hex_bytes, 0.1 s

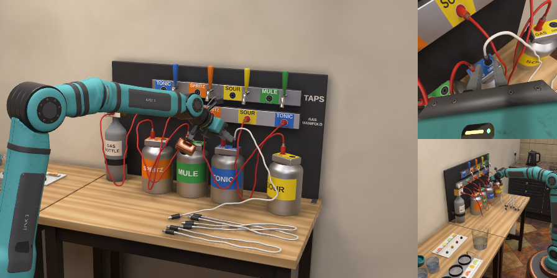R 76 468 1902, 61 59 53, 65 -1 -76, 24. Camera 1493, 1 24 97, 100 -3 0

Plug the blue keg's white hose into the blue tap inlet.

77E8117657D4744831C85
